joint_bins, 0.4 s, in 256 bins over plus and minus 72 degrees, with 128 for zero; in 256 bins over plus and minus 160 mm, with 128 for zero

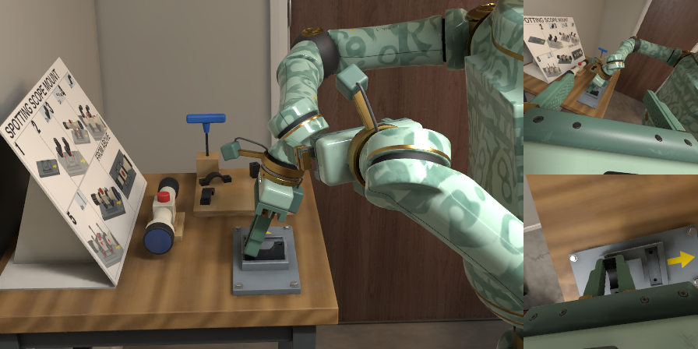R joints 92 14 -97 99 -148 98 60, 498 -6 48, 35 1 -94, -1 -100 -1, 18. L joints 20 63 18 113 -68 90 -67, 396 285 327, 19 -96 -18, -97 -21 10, 110. Torso joints 320. Base. Camera 510 1241 666, -2 -93 -37, -100 3 -1

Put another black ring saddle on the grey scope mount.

129 129 129 129 129 129 128 64 128 128 128 128 128 128 128 255 128 128 128 128
